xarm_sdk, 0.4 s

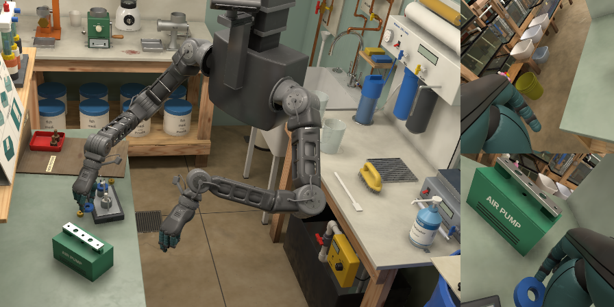R 566 -219 83, 1 -1 -100, 92 39 0, 23, tips 15 20 124, 15 73 125, 7 44 65, -10 41 58. L 553 202 188, 1 0 -100, -98 -18 -1, 16, tips 15 -25 124, 15 -69 126, 7 -43 74, -10 -40 66. Base. Camera 1422 1078 1342, -66 -52 -54, -68 73 12
right.set_servo_cartesian([565.9, -218.8, 83.0, 179.9, 0.5, 113.0])
right.set_gripper_position(204)
right.move_thumb(15.1, 20.1, 124.2)
right.move_index(14.8, 72.6, 125.2)
right.move_middle(6.6, 43.8, 65.5)
right.move_ring(-9.8, 40.8, 57.8)
left.set_servo_cartesian([553.3, 201.6, 187.9, -179.7, 0.2, -79.8])
left.set_gripper_position(138)
left.move_thumb(14.6, -25.3, 124.3)
left.move_index(15.0, -68.6, 125.6)
left.move_middle(6.6, -43.2, 73.9)
left.move_ring(-9.7, -40.1, 66.0)
base.move(0.0, 0.0, 0.0)

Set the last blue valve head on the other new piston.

right.set_servo_cartesian([495.3, -222.5, 143.7, 180.2, 0.0, 113.0])
right.set_gripper_position(74)
right.move_thumb(15.7, 31.5, 122.4)
right.move_index(16.4, 60.8, 123.0)
right.move_middle(6.6, 44.8, 63.0)
right.move_ring(-9.8, 41.3, 57.4)
left.set_servo_cartesian([553.4, 201.6, 187.9, -179.6, 0.2, -79.8])
left.set_gripper_position(136)
left.move_thumb(14.6, -25.4, 124.3)
left.move_index(14.9, -68.9, 125.6)
left.move_middle(5.7, -43.0, 74.0)
left.move_ring(-9.8, -40.1, 66.1)
base.move(0.0, -0.1, 0.0)
